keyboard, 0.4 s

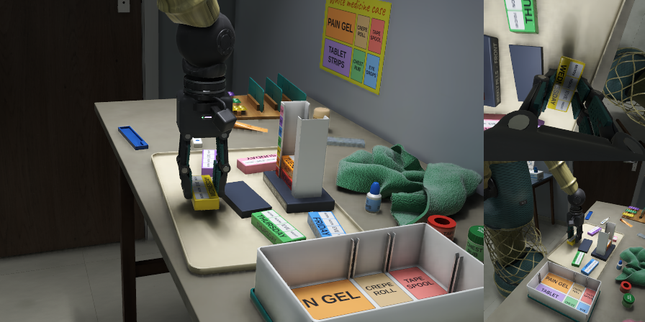R -46 371 854, 1 100 0, -98 0 -20, 39. Camera 419, 2 36 93, 100 -5 0

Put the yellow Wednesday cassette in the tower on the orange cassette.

> d25 r49 w11 q32 x2
